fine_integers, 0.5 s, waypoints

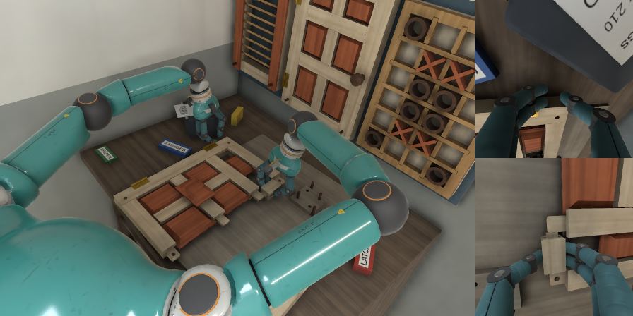R 552 -215 32, 1 22 -97, 39 90 21, 26, tips 0 -22 144, 12 21 146, -12 21 146. L 692 20 39, 10 -27 -96, 91 -37 19, 18, tips 0 18 146, 12 -17 147, -12 -17 146. Base. Camera -165 -346 742, 72 24 -65, 36 -93 6
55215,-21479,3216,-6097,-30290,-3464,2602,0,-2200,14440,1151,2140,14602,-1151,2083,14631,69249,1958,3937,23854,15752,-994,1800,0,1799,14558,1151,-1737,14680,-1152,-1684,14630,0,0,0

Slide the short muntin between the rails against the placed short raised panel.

55789,-20249,3100,-6106,-30284,-3505,1113,0,117,13400,1151,348,14003,-1151,84,13931,69257,1966,3849,23856,15757,-1006,1817,0,1792,14510,1152,-1776,14671,-1151,-1741,14654,-9,-14,1
